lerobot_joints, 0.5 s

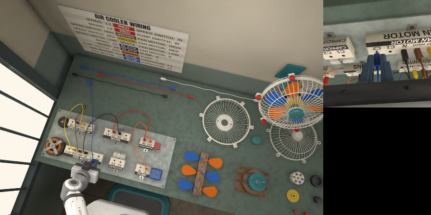R joints -50 -12 142 -44 36 84, 348 201 73, 53 0 -85, 1 100 1, 11. Torso joints 353. Base. Camera 359 -116 1255, 26 6 -96, 24 -97 0
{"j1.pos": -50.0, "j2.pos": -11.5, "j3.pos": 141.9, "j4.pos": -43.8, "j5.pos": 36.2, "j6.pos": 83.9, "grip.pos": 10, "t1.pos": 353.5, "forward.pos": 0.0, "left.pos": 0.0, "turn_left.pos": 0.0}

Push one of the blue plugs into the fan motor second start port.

{"j1.pos": -46.5, "j2.pos": -8.4, "j3.pos": 140.9, "j4.pos": -45.7, "j5.pos": 32.8, "j6.pos": 83.3, "grip.pos": 0, "t1.pos": 353.5, "forward.pos": 0.0, "left.pos": 0.0, "turn_left.pos": 0.0}
